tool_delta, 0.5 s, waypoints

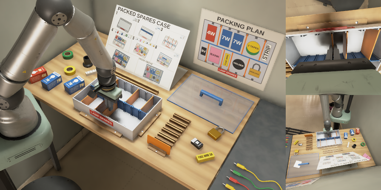R -133 964 910, 0 100 0, -82 0 57, 2. Base. Camera 1016, 1 70 72, 100 -1 0

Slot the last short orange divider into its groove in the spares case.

R500500497500500499512
